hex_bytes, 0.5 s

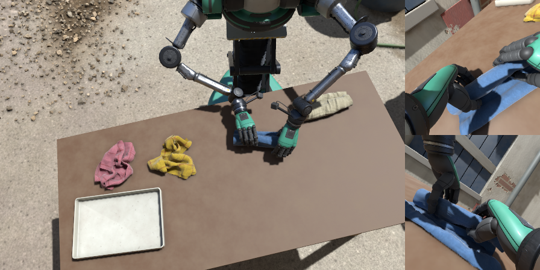R 129 1317 568, 23 68 -70, 12 -73 -67, 12, tips 15 32 124, 21 65 126, 4 53 123, -13 53 121, -28 55 110. L 223 1329 555, -23 97 7, 25 -1 97, 53, tips 14 -13 124, 21 -81 125, 4 -82 125, -12 -82 121, -27 -84 109. Base. Camera 2154, -6 91 42, 100 7 0

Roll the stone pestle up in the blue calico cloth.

7FD7FE7FC800800800FEA7F67D180F8078138098008008008008008007FF7F480080080080080080080071880181080C800800800800800800800800800800800800800800800
